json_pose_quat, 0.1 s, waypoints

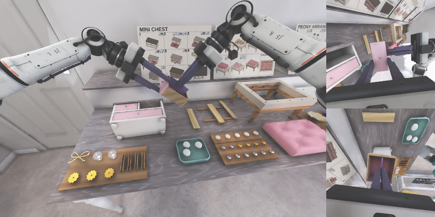R 562 -70 259, 0 58 -82, -100 2 1, 4. L 543 2 266, 0 -82 -57, 0 -57 82, 49. Base. Head 0 42. Camera 154 0 488, 74 0 -67, 0 -100 0
{"right": {"position": [0.562, -0.070, 0.259], "rotation": [0.212, -0.665, 0.683, 0.216], "gripper": 0.004}, "left": {"position": [0.543, 0.002, 0.266], "rotation": [0.462, 0.887, 0.000, -0.001], "gripper": 0.049}, "base": [0.000, 0.000, 0.000], "head": [0.002, 0.734]}

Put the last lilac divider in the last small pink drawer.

{"right": {"position": [0.561, -0.069, 0.258], "rotation": [0.214, -0.671, 0.679, 0.208], "gripper": 0.005}, "left": {"position": [0.543, 0.001, 0.266], "rotation": [0.463, 0.887, -0.001, -0.002], "gripper": 0.039}, "head": [-0.003, 0.729]}
